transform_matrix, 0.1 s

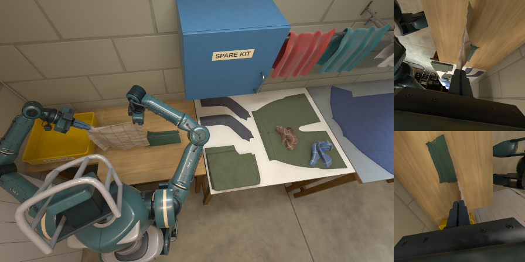R 435 -89 324, 1 18 -98, -100 -1 -1, 2. L 430 168 320, 0 -66 -75, 100 0 0, 2. Base. Camera -57 -311 1080, 48 -6 -87, -9 -100 2
right matrix: 0.008 -1.000 0.008 0.435 -0.984 -0.007 0.176 -0.089 -0.176 -0.009 -0.984 0.324; gripper: 0.002
left matrix: -0.002 1.000 -0.004 0.430 0.749 -0.001 -0.663 0.168 -0.663 -0.004 -0.749 0.320; gripper: 0.002
base: 0.000 0.000 0.000

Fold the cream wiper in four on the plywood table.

right matrix: 0.006 -1.000 0.006 0.435 -0.984 -0.005 0.177 -0.090 -0.177 -0.007 -0.984 0.324; gripper: 0.000
left matrix: -0.001 1.000 -0.004 0.430 0.750 -0.002 -0.661 0.168 -0.661 -0.003 -0.750 0.320; gripper: 0.000
